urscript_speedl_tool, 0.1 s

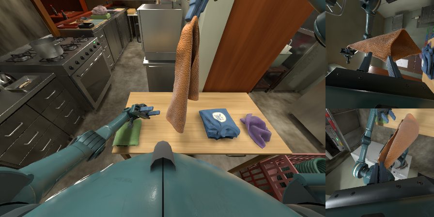R 71 51 338, -42 79 -44, 81 55 21, 2. L -41 414 348, 80 -51 -32, 58 80 18, 42. Base. Head 0 49. Camera 1429, 0 75 66, 100 0 0

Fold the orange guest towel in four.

speedl(in_tool([0.000, 0.000, 0.000, 0.00, 0.00, 0.00]), a=5) # right
rq_move(255) # right
speedl(in_tool([-0.003, 0.011, 0.020, 0.17, -0.20, -0.48]), a=5) # left
rq_move(157) # left
set_base([0.000, 0.000, 0.00])
set_head([0.00, 0.00])
